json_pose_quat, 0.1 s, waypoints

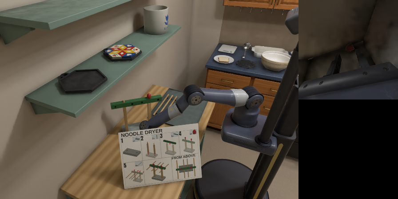R 475 530 901, -47 76 -44, 85 52 -1, 44. Base. Camera 142 1182 1865, 37 -73 -58, -90 -44 -2
{"arm": {"position": [0.475, 0.530, 0.901], "rotation": [0.465, -0.418, -0.738, -0.255], "gripper": 0.044}, "base": [0.000, 0.000, 0.000]}

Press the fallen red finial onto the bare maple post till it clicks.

{"arm": {"position": [0.466, 0.549, 0.889], "rotation": [0.462, -0.422, -0.738, -0.252]}}
